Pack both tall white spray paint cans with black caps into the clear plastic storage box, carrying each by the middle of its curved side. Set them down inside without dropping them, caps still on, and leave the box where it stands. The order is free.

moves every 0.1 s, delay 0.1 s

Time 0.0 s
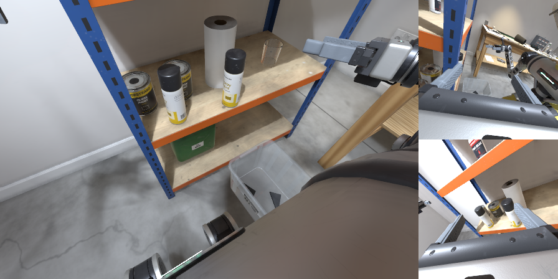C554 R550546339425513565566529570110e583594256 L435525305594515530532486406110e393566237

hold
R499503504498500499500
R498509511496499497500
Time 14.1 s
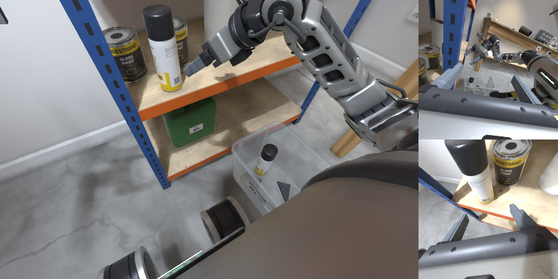C554 R493559353440569541556499583092e581567316 L437523307594515530532486406110e394565239

R494494499500499501500
R497498500
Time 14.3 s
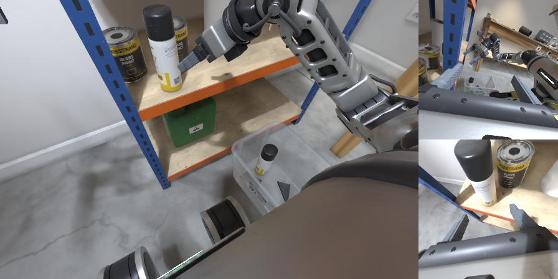C554 R492559353440568541556500583092e579567317 L437523307594515530532486406110e394565239

R499499500
hold
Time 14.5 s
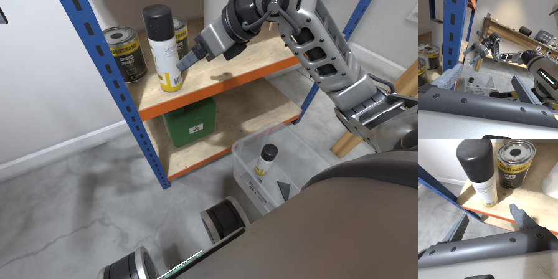C554 R492558353439568541556500583092e579567317 L437523307594515530532486406110e394565239

hold
hold
R493504505500500500518
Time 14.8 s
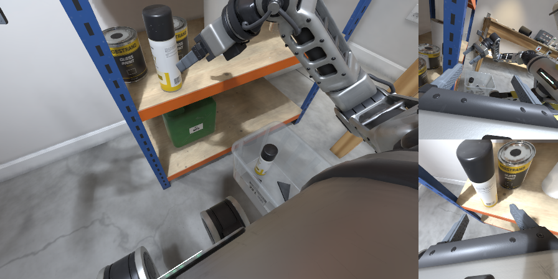C554 R492559353439568541556500583092e579567317 L437523307594515530532486406110e394565239

R485509511
R476512517
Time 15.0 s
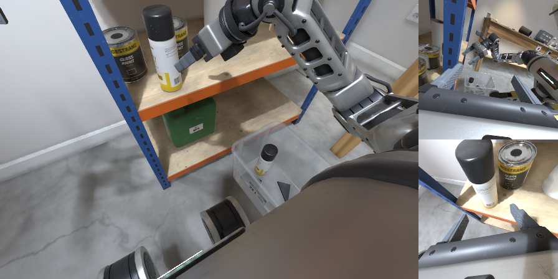C554 R488561356439568541555500583110e577568318 L437523307594515530532486406110e394565239

R469512521
R467511522
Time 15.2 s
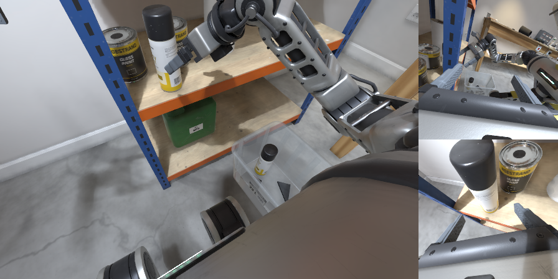C554 R482563359439568540555500583110e570569320 L437523307594515530532486406110e394565239

R470509520
R476505516
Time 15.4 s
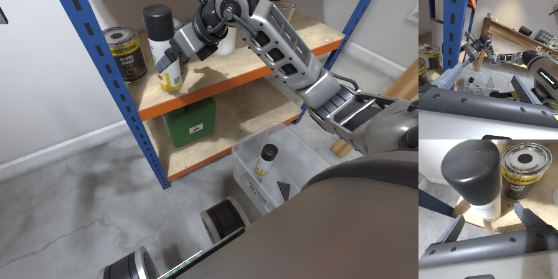C554 R474566365439569540555500583110e564569321 L437523307594515530532486406110e394565239

R484502511
R492501505
